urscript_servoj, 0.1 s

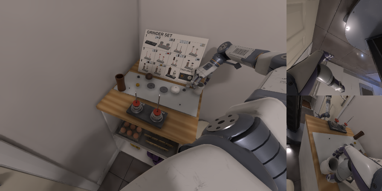R joints 28 92 -49 58 138 -87 -114, 338 -653 927, 0 0 -100, 29 96 0, 68, tips 15 6 125, 24 88 125, 6 88 125, -10 40 66, -21 39 59. L joints 20 33 -83 80 58 -92 70, 118 216 583, -98 2 -21, -20 -46 87, 96, tips 15 12 123, 21 -106 124, 4 -106 125, -13 -107 122, -28 -104 102. Torso joints 702. Base. Head -37 47. Camera 114 -48 1414, 55 -41 -73, -60 -80 0
servoj([0.4887, 1.6140, -0.8541, 1.0201, 2.4117, -1.5264, -1.9888]) # right
rq_move(75) # right
set_thumb([0.015, 0.006, 0.125]) # right
set_index([0.024, 0.088, 0.125]) # right
set_middle([0.006, 0.088, 0.125]) # right
set_ring([-0.010, 0.040, 0.066]) # right
set_little([-0.021, 0.039, 0.059]) # right
servoj([0.3414, 0.5806, -1.4420, 1.4010, 1.0113, -1.6036, 1.2194]) # left
rq_move(0) # left
set_thumb([0.015, 0.012, 0.123]) # left
set_index([0.021, -0.106, 0.124]) # left
set_middle([0.004, -0.106, 0.125]) # left
set_ring([-0.013, -0.107, 0.122]) # left
set_little([-0.028, -0.104, 0.102]) # left
set_torso([0.702])
set_base([0.000, 0.000, 0.0000])
set_head([-0.6449, 0.8196])

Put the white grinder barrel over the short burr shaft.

servoj([0.4887, 1.6153, -0.8544, 1.0216, 2.4123, -1.5259, -1.9881]) # right
rq_move(97) # right
set_thumb([0.015, 0.010, 0.125]) # right
set_index([0.024, 0.083, 0.125]) # right
set_middle([0.006, 0.083, 0.125]) # right
set_ring([-0.010, 0.040, 0.065]) # right
set_base([0.000, 0.000, 0.0002])
